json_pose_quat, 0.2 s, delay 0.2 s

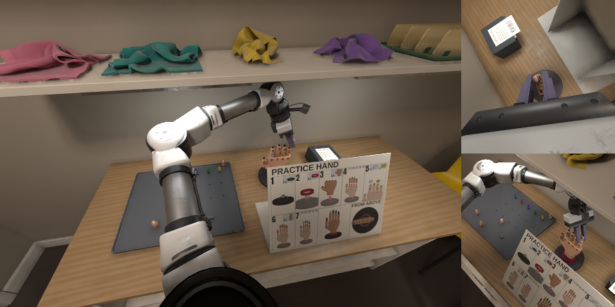R 728 -337 217, -17 -48 -86, -95 32 0, 17. Base. Camera 253 -13 629, 73 -12 -67, -16 -99 0
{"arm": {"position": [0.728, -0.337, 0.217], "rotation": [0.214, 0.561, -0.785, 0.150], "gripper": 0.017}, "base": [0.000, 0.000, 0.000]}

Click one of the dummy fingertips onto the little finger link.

{"arm": {"position": [0.736, -0.337, 0.217], "rotation": [0.213, 0.562, -0.785, 0.151], "gripper": 0.000}}
